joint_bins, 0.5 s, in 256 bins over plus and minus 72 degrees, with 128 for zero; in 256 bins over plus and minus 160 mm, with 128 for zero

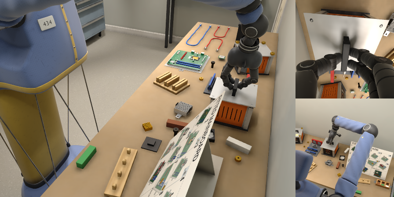R joints 112 11 -119 84 -49 30 -10, 851 125 155, -4 30 -95, -100 -1 4, 9, tips 0 -16 176, 15 16 178, -15 16 178. Torso joints 648. Base. Camera 837 -772 662, -30 76 -57, 93 37 1

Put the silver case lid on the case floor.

127 128 128 128 128 127 128 0 128 121 132 128 133 131 128 134 131 128 128 128 128
